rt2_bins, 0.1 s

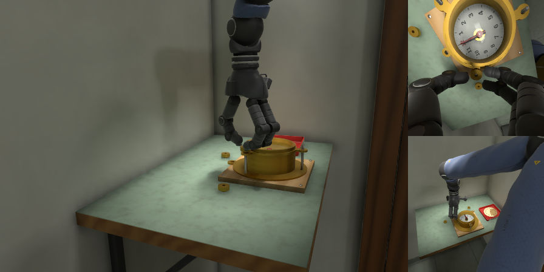R 662 63 86, 0 0 -100, -96 -29 0, 26, tips 0 -25 158, 15 24 160, -15 24 160. Base. Camera 41 374 279, 92 -31 -23, -33 -94 -3

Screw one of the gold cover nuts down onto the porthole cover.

0 127 128 128 128 129 166 211 128 128 128 128 128 128 128 128 128 128 128 128
